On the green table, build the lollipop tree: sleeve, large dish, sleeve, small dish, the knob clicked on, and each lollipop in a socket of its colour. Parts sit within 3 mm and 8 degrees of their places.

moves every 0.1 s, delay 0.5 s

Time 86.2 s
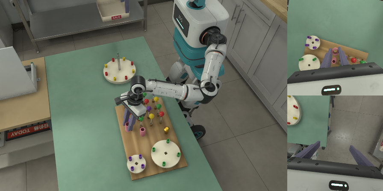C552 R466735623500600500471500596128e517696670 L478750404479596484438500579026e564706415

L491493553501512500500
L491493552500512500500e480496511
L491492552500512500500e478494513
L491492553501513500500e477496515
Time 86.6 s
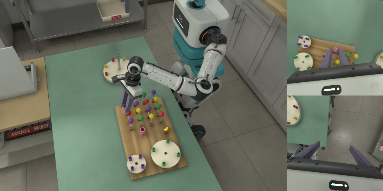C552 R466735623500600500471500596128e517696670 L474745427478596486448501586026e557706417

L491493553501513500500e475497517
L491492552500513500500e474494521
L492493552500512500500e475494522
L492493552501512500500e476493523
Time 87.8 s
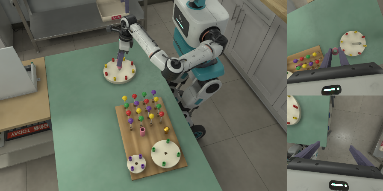C552 R466735623500600500471500596128e517696670 L463735494475597498498501600026e526696444

L498512514
L499509505
hold
hold
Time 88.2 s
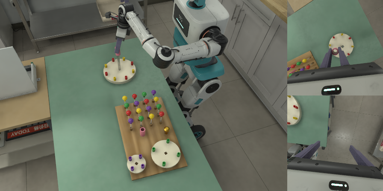C552 R466735623500600500471500596128e517696670 L459735518475597501507501600026e518694460

hold
hold
hold
L500505500501500500500
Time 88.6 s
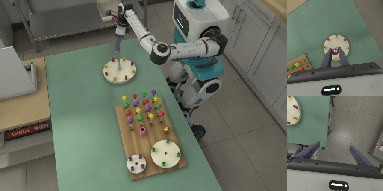C552 R466735623500600500471500596128e517696670 L458739522474597501508501600026e517696462

L500511499
L500513499
L500511500
L500509500
L500508500
L500508500
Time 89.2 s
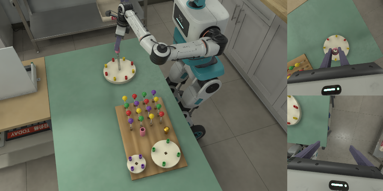C552 R466735623500600500471500596128e517696670 L458741522474597502508500600026e517697461

L500509500
L500514500
L500519500
L500524500
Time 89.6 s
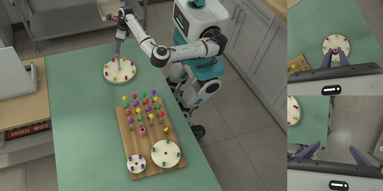C552 R466735623500600500471500596128e517696670 L458746522474597502508500600026e517700460

L500526500
L500528500
L500528500e502512497
L500528500e503511496
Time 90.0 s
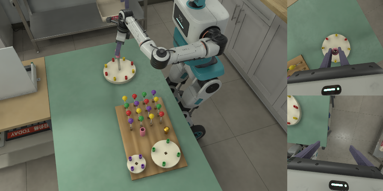C552 R466735623500600500471500596128e517696670 L458751522474597502508500600026e518703460

L500527500
L500525500
L500521500
L500514500
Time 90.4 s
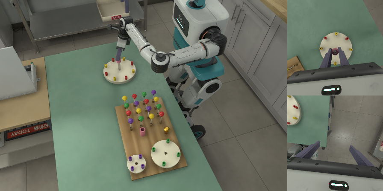C552 R466735623500600500471500596128e517696670 L458764522474597502508500600026e518709459

L500509500
hold
hold
hold
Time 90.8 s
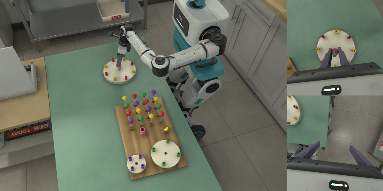C552 R466735623500600500471500596128e517696670 L458775522474597502508500600026e519715459

L500500500500500500515
hold
hold
hold
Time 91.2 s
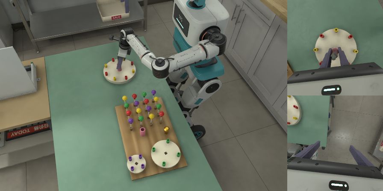C552 R466735623500600500471500596128e517696670 L458777522474597502508500600026e519716459

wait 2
L500496500
L500488500
L500478500
L501470500
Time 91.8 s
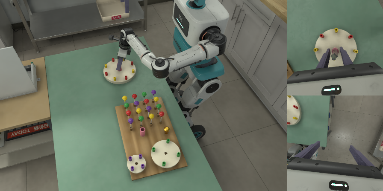C552 R466735623500600500471500596128e517696670 L458777522474597502508500600041e519716459

L501462500
L500452500e497472502
L501449498500500500540
L504453494500500500540
L509464482500499500540
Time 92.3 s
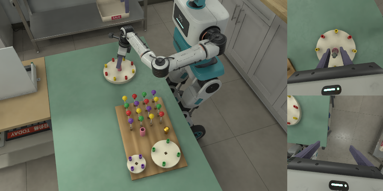C552 R466735623500600500471500596128e517696670 L458771521474597502508500600041e519712459

L517477468500498500540
L522490458500497500540
L525500453500497500533
L526505451500496499500e529504459
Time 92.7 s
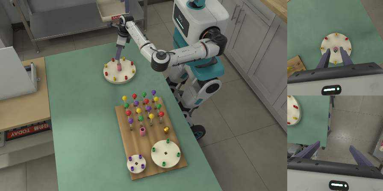C552 R466735623500600500471500596128e517696670 L459747520473596502508500600043e518701458

L526507451500494499500
L526508451500493499500
L526509451499493499500
L526508452499492499500
